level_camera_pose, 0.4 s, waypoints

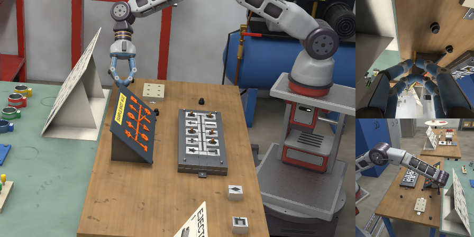R -123 860 1906, 7 79 -61, 99 3 15, 3, tips 18 -10 147, 18 9 147, -18 7 146, -18 -6 146. Base. Camera 967, 4 46 89, 100 -8 0
R469715727507579439599503515003t500500500i500500500m500500500r500500500 B500500500

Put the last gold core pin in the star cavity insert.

R465699728496588453597515520000t500506498i500492498m500495498r500505498
